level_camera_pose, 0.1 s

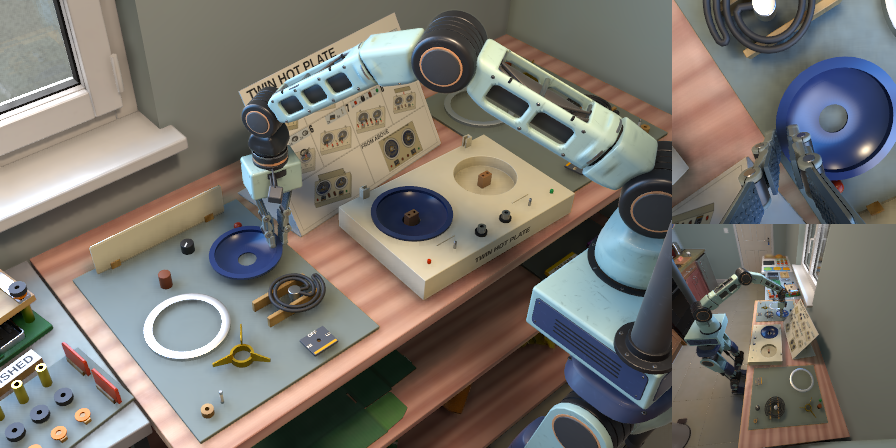R -126 1032 1123, 0 100 0, -91 0 -41, 11. Base. Camera 1085, -1 67 75, 100 1 0
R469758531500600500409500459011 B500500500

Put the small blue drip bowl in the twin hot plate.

R471750531500600500409500459000
